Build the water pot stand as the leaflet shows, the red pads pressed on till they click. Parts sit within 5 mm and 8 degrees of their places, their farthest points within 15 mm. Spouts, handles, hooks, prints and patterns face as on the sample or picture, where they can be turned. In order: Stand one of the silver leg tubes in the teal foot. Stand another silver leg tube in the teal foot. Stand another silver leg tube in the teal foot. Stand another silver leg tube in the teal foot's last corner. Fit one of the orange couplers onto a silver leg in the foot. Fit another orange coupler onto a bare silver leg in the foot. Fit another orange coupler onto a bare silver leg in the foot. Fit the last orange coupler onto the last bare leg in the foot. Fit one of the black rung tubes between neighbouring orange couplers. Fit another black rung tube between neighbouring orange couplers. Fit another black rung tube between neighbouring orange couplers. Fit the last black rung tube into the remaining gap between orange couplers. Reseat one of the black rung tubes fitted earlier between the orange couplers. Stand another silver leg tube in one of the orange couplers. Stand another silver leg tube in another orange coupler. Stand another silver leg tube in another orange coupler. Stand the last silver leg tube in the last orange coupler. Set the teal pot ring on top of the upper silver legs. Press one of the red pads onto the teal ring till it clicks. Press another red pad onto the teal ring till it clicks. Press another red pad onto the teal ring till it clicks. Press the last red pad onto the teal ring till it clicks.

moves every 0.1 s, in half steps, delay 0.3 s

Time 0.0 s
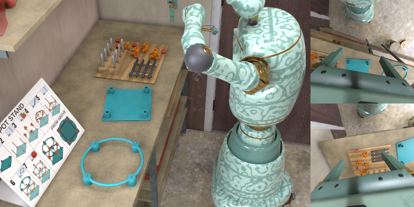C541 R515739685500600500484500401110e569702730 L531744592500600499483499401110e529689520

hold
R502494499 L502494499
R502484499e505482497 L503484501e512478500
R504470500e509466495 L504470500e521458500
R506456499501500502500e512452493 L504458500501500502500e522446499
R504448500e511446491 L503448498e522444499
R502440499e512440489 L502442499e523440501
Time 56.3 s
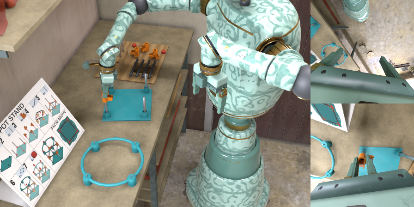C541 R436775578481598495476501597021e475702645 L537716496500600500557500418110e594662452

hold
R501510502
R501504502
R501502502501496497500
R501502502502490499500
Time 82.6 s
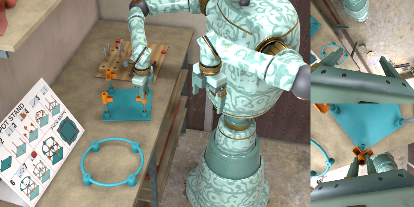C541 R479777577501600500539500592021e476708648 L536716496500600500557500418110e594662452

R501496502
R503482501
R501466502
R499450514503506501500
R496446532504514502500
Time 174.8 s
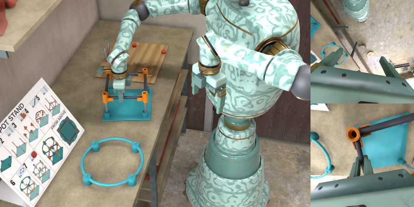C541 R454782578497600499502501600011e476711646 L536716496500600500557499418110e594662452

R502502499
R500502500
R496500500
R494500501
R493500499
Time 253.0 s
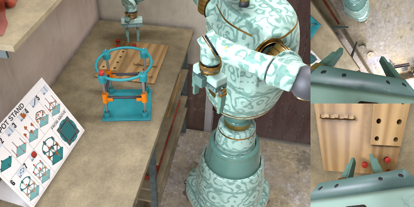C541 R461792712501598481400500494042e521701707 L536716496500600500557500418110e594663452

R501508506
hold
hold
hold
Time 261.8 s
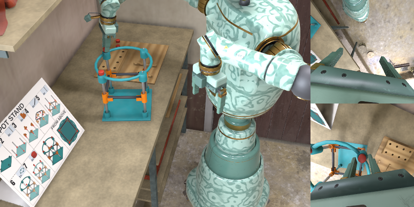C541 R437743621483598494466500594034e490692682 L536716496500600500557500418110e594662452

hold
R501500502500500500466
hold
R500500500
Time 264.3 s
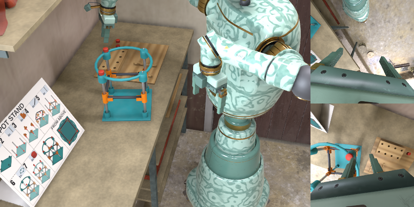C541 R435740635480598494470500595042e497692690 L536716496500600500557500418110e594662452

R502562593499508505500
R502562593499506505500
R503560590499506505500
R503560590500508504500
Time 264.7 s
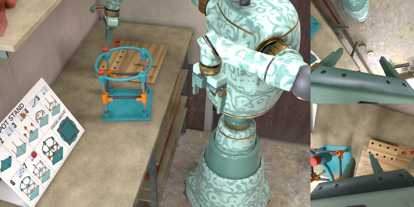C541 R436753654477597494474500597042e507696699 L536716496500600500557500418110e594662452

R503560590500508504500
R501560591499506505500
R502562593499506505500
R501560591500508504500
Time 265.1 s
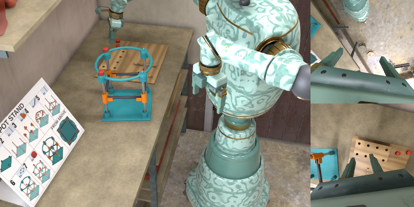C541 R436766673474596495479500598042e516697705 L536716496500600500557500418110e594662452

R503562590500508504500
R502560589499506505500
R501562591499506505500
R501558587500506504500
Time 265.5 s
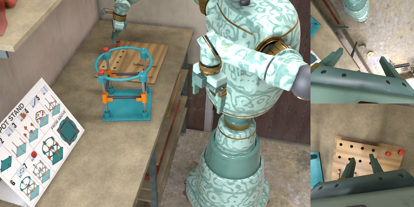C541 R437779693470595495484500599042e519698706 L536716496500600500557500418110e594662452

R501552575499506503500
R500540553499506503500
R501528530
R501516513
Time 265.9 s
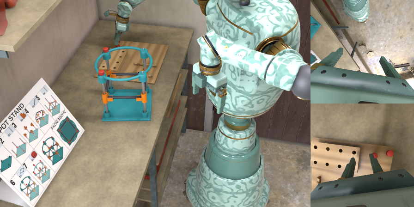C541 R437792711467594496488500599042e516701705 L536716496500600500557500418110e594662452

R500508504
hold
hold
hold
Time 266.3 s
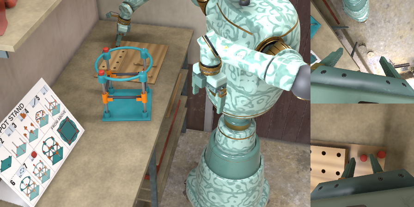C541 R438798719466594496491501600042e512705702 L536716496500600500557500418110e594662452

hold
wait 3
R500510500
R500524500501500502500
R501530502
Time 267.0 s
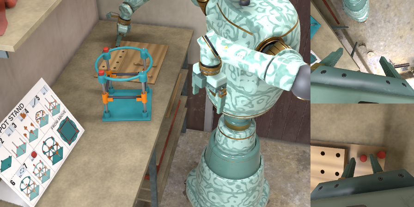C541 R438799719466594496491500600042e512705702 L536716496500600500557500418110e594662452

R501528502
R501516502
hold
hold
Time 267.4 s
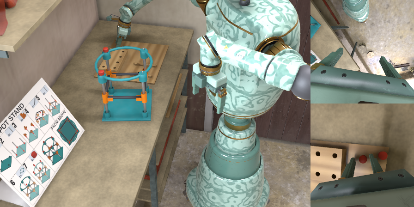C541 R438803719466594497491500600042e511707701 L536716496500600500557500418110e594662452

R501500502500500500460
R501500502500500500460
R500500500500500500463
hold
R502496499
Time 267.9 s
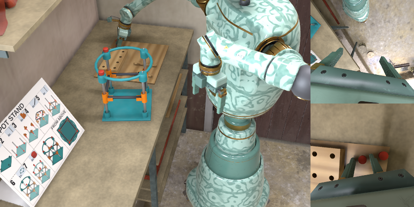C541 R438805720466594497491500600037e510708700 L536716496500600500557500418110e594662452

R502482499500502500500
R501464495500504500500
R509444476500510500500
R516430456500514500500
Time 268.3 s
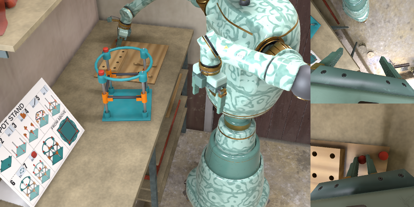C541 R438804719466594497491500600022e510708700 L536716496500600500557500418110e594662452

R523426436499516498500
R525424423499518498500
R526426421500518500500
R526428421500518500500
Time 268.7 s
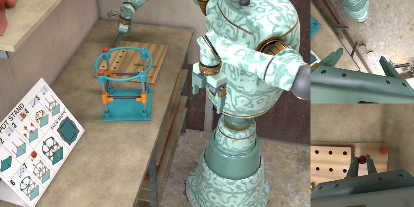C541 R440792713465594500499500600022e517701705 L536716496500600500557499418110e594662452

R527428422499520498500
R528428420499520498500
R528428420499518498500
R528428420499518498500
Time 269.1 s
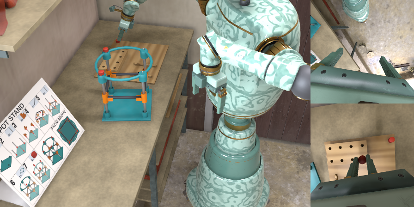C541 R445777697465594505512500599022e527695709 L536716496500600500557499418110e594662452

R528430420499518498500
R528430420499518498500
R530432419501518497500
R530432416501520497500
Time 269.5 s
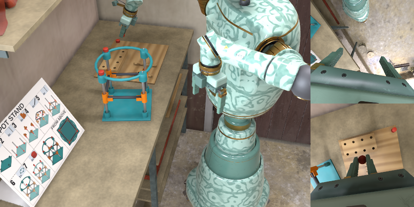C541 R450762681466593509526500597022e530693710 L536716496500600500557499418110e594662452

R530438411499520498500
R531444409498518497500
R532454406500518496500
R534460402501518497500e412510451
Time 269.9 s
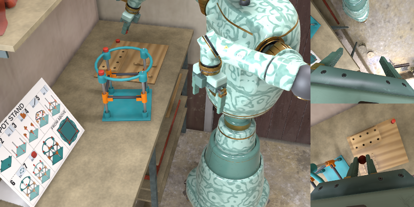C541 R456747664467593514539500592022e526693709 L536716496500600500557499418110e594662452

R536470397499518498500e408500440
R535476395499518498500
R536486394499518498500
R536494394499518498500e415476408
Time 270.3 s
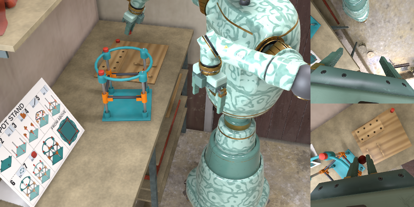C541 R462738644469593518551500586022e511696701 L536716496500600500557499418110e594662452

R536502394499518498500e424462398
R536504397499518498500e434458393
R537508396499518498500e443464388
R536508394499520498500e451468383
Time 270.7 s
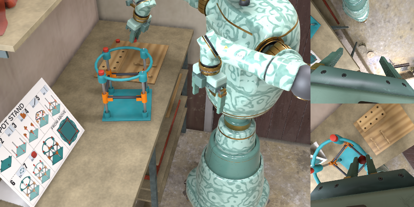C541 R469735622472594521562500578022e492693685 L536716496500600500557499418110e594662452

R535508392499520498500e462472377
R536508397499518498500e473488380
R534508402497516499500e483494390
R530510411497516499500e492496401
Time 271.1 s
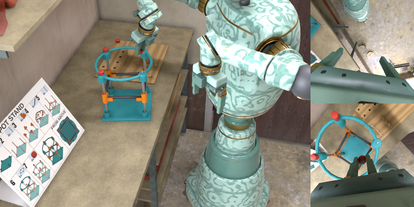C541 R476737600476594526573500569022e479685661 L536716496500600500557499418110e594662452

R521506433499512498500
R515504457499506498500
R507502480497502499500
R504500491497502499500
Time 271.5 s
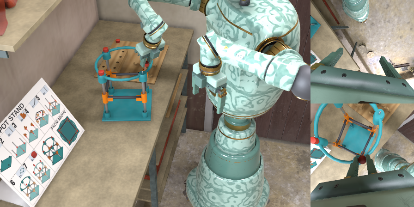C541 R483739581479593528580500560022e475682638 L536716496500600500557499418110e594662452

R501500497
hold
hold
hold
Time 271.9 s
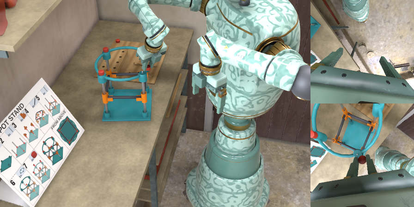C541 R484739577480594528582500558022e475683631 L536716496500600500557500418110e594662452

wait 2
R492502502
R484506504
R476510507
R474512508
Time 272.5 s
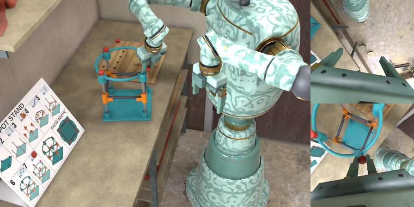C541 R484739577480594528582500558022e475683631 L536716496500600500557500418110e594663452

R482512505
R492514502
R498512501
R500512500
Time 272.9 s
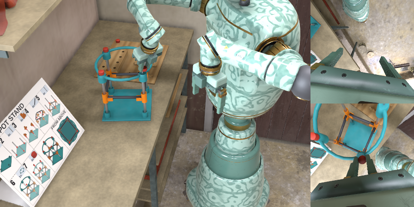C541 R479741578480594528582500558022e475684633 L536716496500600500557500418110e594663452

R500512500
R500512500500498500511
R500510500
hold
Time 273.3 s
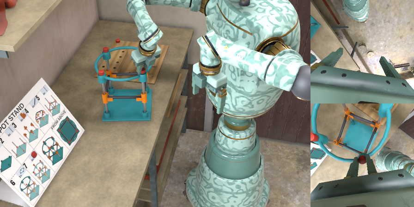C541 R478744578480594528582500558022e475686634 L536716496500600500557500418110e594663452

hold
R503496501
R503484501
R501472502
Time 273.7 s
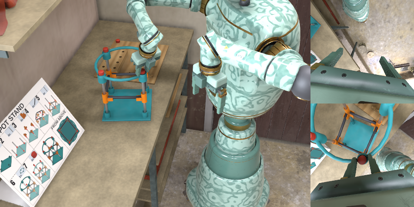C541 R478746578480594528581500558033e475687633 L536716496500600500557500418110e594663452

R496472505
R495478507
R497486506
hold
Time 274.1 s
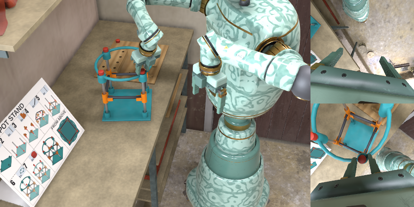C541 R478743578480594528581500558033e475685634 L536716496500600500557500418110e594662452

hold
R501500502500500500466
hold
hold
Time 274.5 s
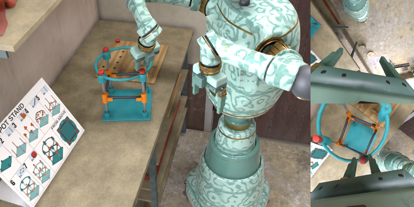C541 R477740579480594528581500558033e475683635 L536716496500600500557500418110e594662452

R500500500
hold
R500508500
R501514502
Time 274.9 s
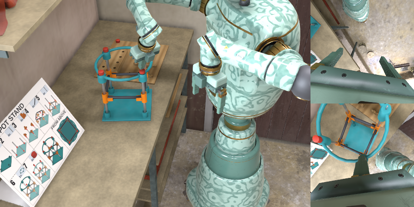C541 R477740579480594528581500558000e475683635 L536716496500600500557500418110e594662452

R501518502
R499524503
R498530504
R498532504
hold
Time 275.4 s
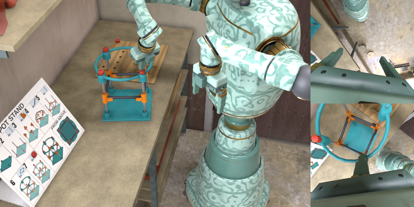C541 R478741579480594527581501558000e475684635 L537716496500600500557500418110e594662452

R497532506
hold
hold
R497516506
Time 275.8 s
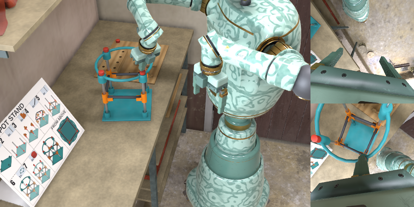C541 R478741579479594527581501558000e475684635 L537716496500600500557500418110e594662452

R495498507502500496540
R493472516501498497540
R493450527500496500540
R489450557500494500500
R479468588500492500500
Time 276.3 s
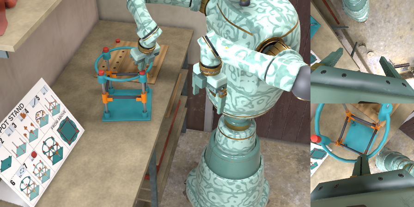C541 R477741579480594528581499558018e475684635 L536716496500600500557500418110e594663452

R473484605500492500500
R470488609500490500500
R472494608500490500500
R472500608501492502500
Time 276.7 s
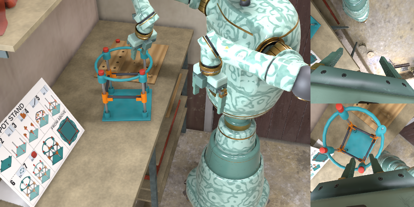C541 R474732593479594526578500562042e477678648 L537716496500600500557500418110e594663452

R472508608503492501500
R472514608502492499500
R472524604500490500500
R472530604501490502500
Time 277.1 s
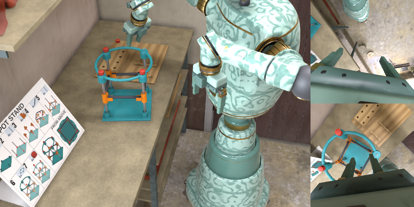C541 R468732615477594525574501567042e485678671 L536716496500600500557500418110e594663452

R472538601501490502500
R473544598501492502500
R474552595503492501500
R475556593503492501500
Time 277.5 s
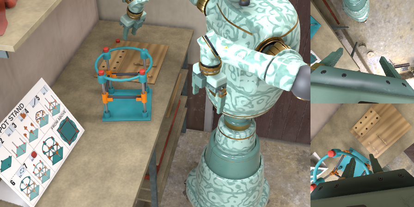C541 R462737637476594523569500572042e498685691 L536716496500600500557500418110e594663452

R475556593500490500500
R475556593500490500500
R475556593501492502500
R473558594501492502500
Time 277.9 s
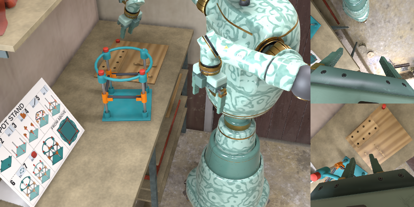C541 R457748657474594522565500576042e512694702 L536716496500600500557500418110e594663452

R474558591501492502500
R475558593501490502500
R475556593501490502500
R475558593500490500500e515510503
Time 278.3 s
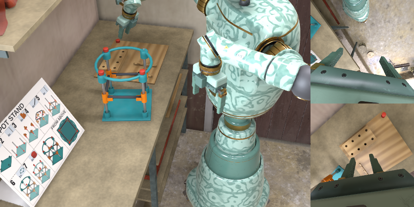C541 R452760676473594520559500580042e523699708 L536716496500600500557500418110e594663452

R475558593498492501500e504510500
R474556591499492503500e495502499
R474556591501492502500e480492493
R475558593501490502500e466494489
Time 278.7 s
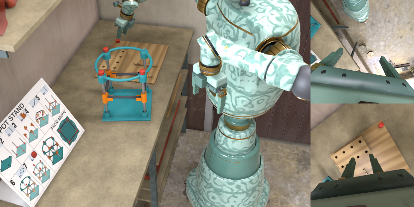C541 R447772695472594518553499584042e528700709 L536716496500600500557500418110e594663452

R472556592501490502500e453496483
R474556591500492500500
R473554587501492502500
R476548578501492502500e438526460
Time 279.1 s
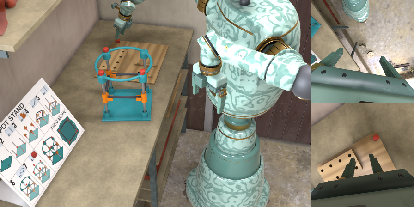C541 R442784714471594516548500588042e524700708 L536716496500600500557500418110e594662452

R482536557501494502500
R490530531501496502500
R491516512
R496508505
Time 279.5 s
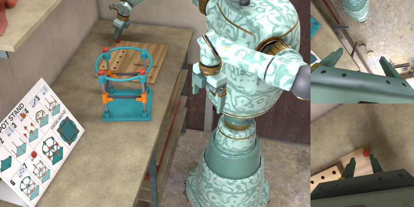C541 R438795732470594514543500590042e512702702 L536716496500600500557500418110e594662452

hold
hold
hold
R500508500
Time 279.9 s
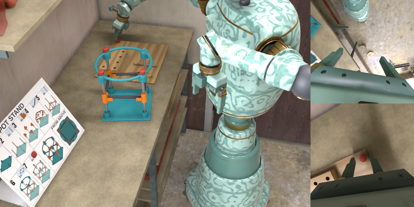C541 R436798734469594514541500591042e507706698 L536716496500600500557500418110e594662452

R500516500
R500524500
R500526500
R501524502
R501518502
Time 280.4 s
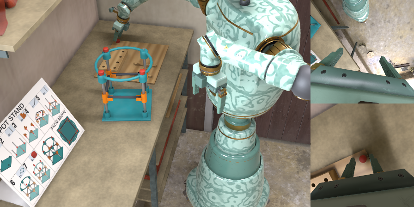C541 R436800734469594514542500591042e506708697 L536716496500600500557500418110e594662452

hold
hold
R499502498500500500460
R500502500500500500460
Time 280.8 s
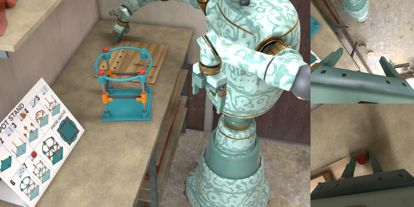C541 R436805735469594514542500591042e504712695 L536716496500600500557500418110e594662452

R500502496500500500477
hold
R500492496500502500500
R500476496497504499500
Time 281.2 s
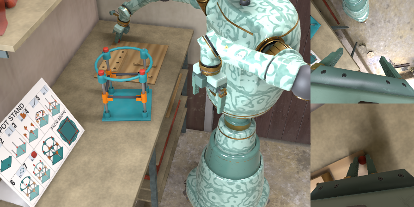C541 R436805735469594515542500591023e504713695 L536716496500600500557500418110e594662452

R506454487499510498500
R517440465499518498500
R525434439500524500500
R528432424500526500500
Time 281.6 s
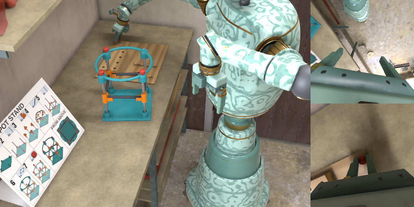C541 R436802734470594515543500590023e505710696 L536716496500600500557499418110e594662452

R529428417500528500500
R530428416500530500500
R531428413500530500500
R531428413499530498500
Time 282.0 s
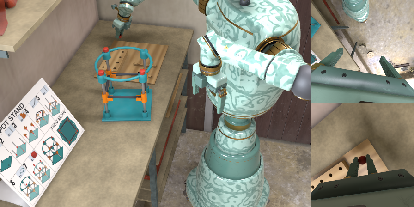C541 R441788721472594520558500581023e517700705 L536716496500600500557499418110e594662452

R531432413499530498500
R533432412499530498500
R533432412501528497500
R534430409501530497500
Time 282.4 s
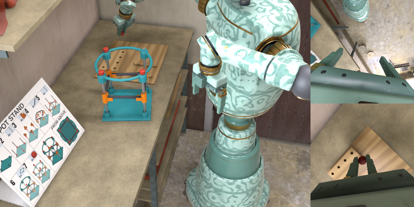C541 R447773704476594525574501567023e526699709 L536716496500600500557499418110e594662452

R534432409498530497500
R533432412498530497500
R534432409499530498500
R536438406501530497500
